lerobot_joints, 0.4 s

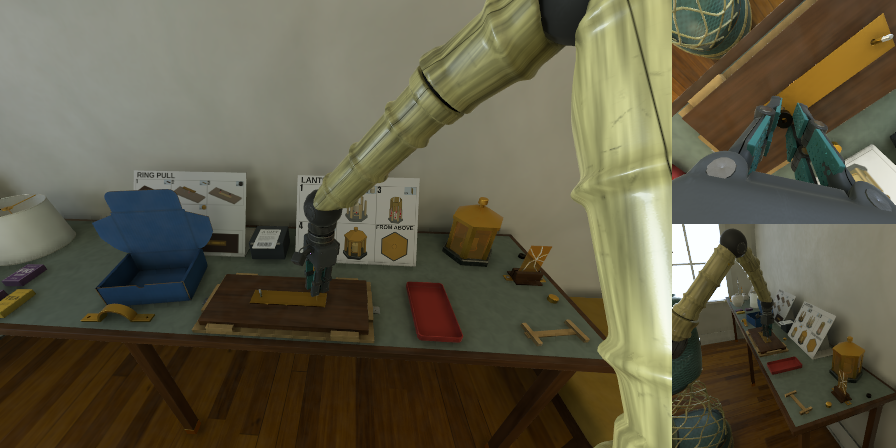R joints 143 5 30 112 -26 -38 104, 643 15 851, -2 9 -100, 87 49 3, 18. Torso joints 478. Camera 139 -5 1349, 85 -5 -52, -6 -100 0
{"j1.pos": 143.2, "j2.pos": 4.8, "j3.pos": 30.0, "j4.pos": 112.4, "j5.pos": -26.0, "j6.pos": -38.0, "j7.pos": 103.8, "grip.pos": 16, "t1.pos": 477.6}

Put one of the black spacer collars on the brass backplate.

{"j1.pos": 142.9, "j2.pos": 5.0, "j3.pos": 30.1, "j4.pos": 112.5, "j5.pos": -25.9, "j6.pos": -37.8, "j7.pos": 103.7, "grip.pos": 9, "t1.pos": 477.7}
